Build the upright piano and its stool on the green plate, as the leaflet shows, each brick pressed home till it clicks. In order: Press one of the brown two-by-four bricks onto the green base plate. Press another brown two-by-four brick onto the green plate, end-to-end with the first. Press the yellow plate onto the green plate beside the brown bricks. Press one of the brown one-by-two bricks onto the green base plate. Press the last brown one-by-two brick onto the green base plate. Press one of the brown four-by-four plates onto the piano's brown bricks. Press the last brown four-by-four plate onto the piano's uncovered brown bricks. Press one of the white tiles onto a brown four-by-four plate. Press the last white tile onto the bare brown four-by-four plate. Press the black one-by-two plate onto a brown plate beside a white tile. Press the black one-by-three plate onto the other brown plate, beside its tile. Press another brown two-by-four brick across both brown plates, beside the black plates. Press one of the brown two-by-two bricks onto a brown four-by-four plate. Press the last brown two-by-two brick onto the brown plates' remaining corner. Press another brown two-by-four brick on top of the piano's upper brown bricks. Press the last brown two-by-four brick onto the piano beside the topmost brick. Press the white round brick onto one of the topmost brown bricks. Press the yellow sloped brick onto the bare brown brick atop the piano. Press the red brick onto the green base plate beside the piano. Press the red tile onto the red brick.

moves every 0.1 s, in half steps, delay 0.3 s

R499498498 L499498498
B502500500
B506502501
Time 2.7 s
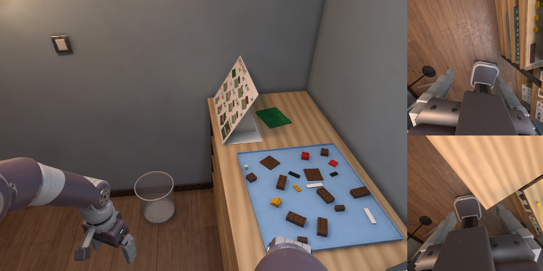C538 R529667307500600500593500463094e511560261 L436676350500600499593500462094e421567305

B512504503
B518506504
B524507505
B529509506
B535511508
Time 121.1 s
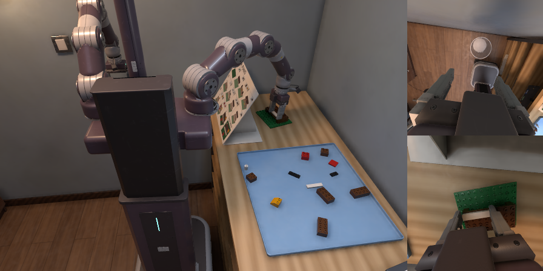C538 R584711558490599495465501594063e552606528 L387676581500600499600500503094e392568534

R496504499
R498494499
R498490499
R499490496
hold
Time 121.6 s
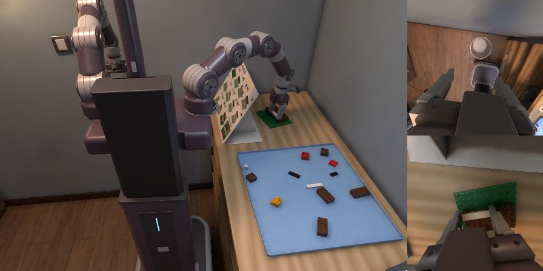C538 R584712558489599495465501594063e552607528 L387676581500600499600500502094e392568534

R497498495
R499502498
R498508499
R498512499
R499514498
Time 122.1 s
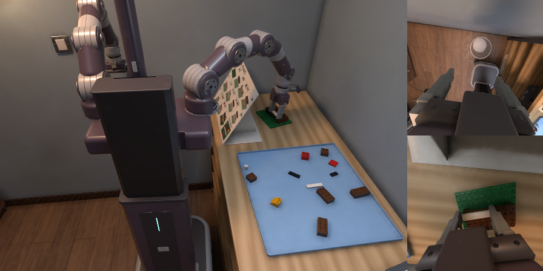C538 R584711558489599495465501594063e552606528 L387676581500600499600500503094e392568534

R497514497
hold
hold
hold
R498506499500500500500
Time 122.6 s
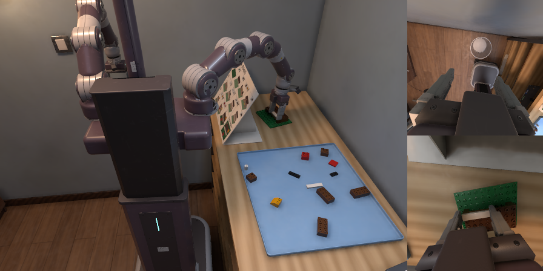C538 R584712558490599496465500594063e552607528 L387676581500600499600500502094e392568534

R498500499500500500510
R498498501500500500508
hold
hold
R499496498
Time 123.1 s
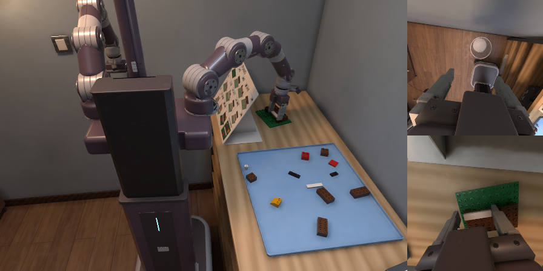C538 R584712558489599496465500594073e552607528 L387676581500600499600500502094e392568534

R499488498501500498500
R501480498502500494500
R502484499503500490500
R504492499503500488500
R504496501505500489500
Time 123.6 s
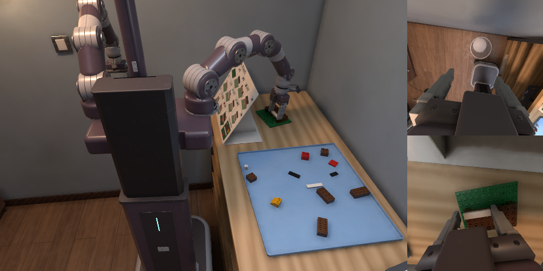C538 R584711558491599497465500594071e552605528 L387676581500600499600500502094e392568534

R504498501504500491500
R502498499502500494500
hold
hold
R496496499500500500460
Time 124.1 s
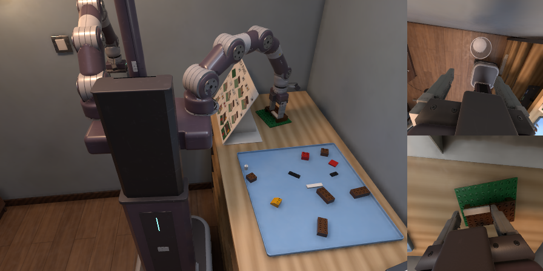C538 R585710559499600500465500594071e550601528 L387676581500600499600500502094e392568534

R498496499500500500460
R499498498500500500460
R499498498501500498465
hold
hold
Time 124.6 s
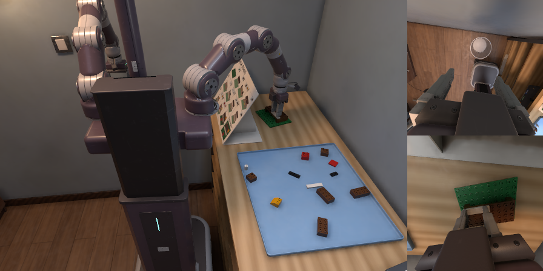C538 R585709559500600500465500594026e550601528 L387676581500600499600500502094e392568534

R499498498
R499504498
R499512498
R499514498
R499512498
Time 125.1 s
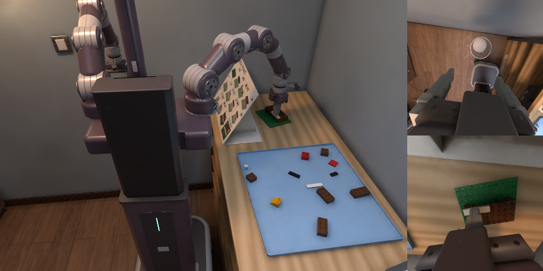C538 R585710559501600500465500594000e549601528 L387676581500600499600500502094e392568534

R499516498
R498520499
hold
R499518498499500502500
hold
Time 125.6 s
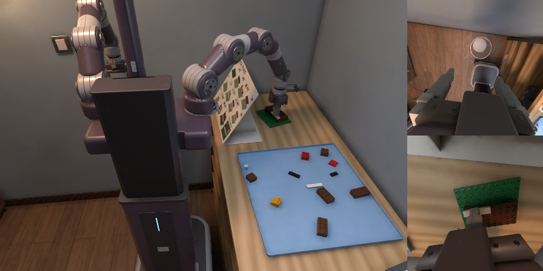C538 R585712559501600500465500594000e550603528 L387676581500600499600500502094e392568534

hold
R498506499
R498494499
R499482489500506500500
R502470478500516500500
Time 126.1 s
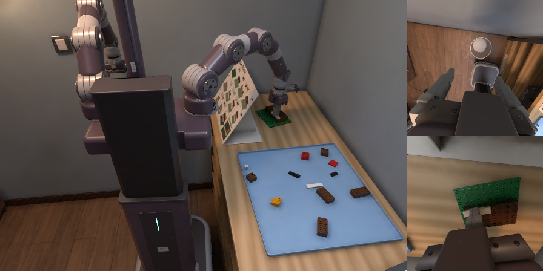C538 R585712559501600500465500594000e550603528 L387676581500600499600500502094e392568534

R502470459500526500500
R503480449500532500512
R506488446500536500500
R506492446500536500523
R506492446500536500500
